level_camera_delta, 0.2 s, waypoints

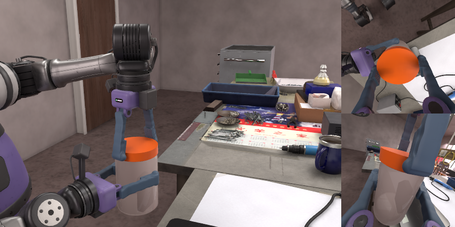R -74 311 612, 65 0 76, 76 0 -65, 85. L -72 250 614, 0 100 0, 55 0 83, 89. Camera 1240, 0 28 96, 100 0 0

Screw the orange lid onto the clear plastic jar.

R500500500500499500491 L500500501500540500491
